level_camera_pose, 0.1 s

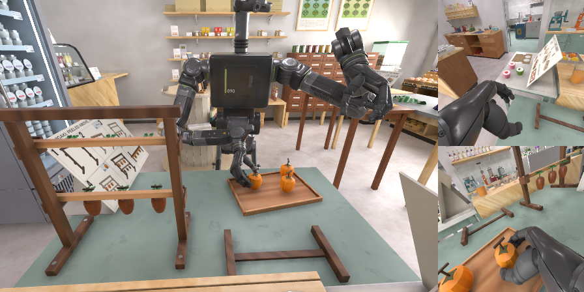R 129 448 641, 59 57 -57, -70 0 -72, 47, tips 15 15 125, 24 77 126, 7 77 125, -10 40 66, -22 39 59. L 365 150 516, -38 86 -33, -65 0 76, 51, tips 15 -14 125, 24 -80 125, 6 -80 126, -10 -40 66, -21 -39 59. Base. Camera 491, 0 43 90, 100 1 0
R532612410559557443430500428047t500500500i500500500m500500500r500500500l500500500 L591537379462586467435500576051t500500500i500500500m500500500r500500500l500500500 B500500500

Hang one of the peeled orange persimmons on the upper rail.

R532612410559558443430500428030t501515498i500495499m499495499r500500497l501501497
